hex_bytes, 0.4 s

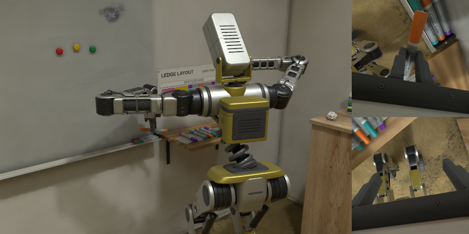R 313 424 1656, 0 100 0, 97 0 24, 110. L -116 527 1615, 5 97 24, 19 -25 95, 17. Base. Camera 608, 0 28 96, 100 1 0

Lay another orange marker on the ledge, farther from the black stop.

800800800800800800000A716F48096EF9074C4E60800800800
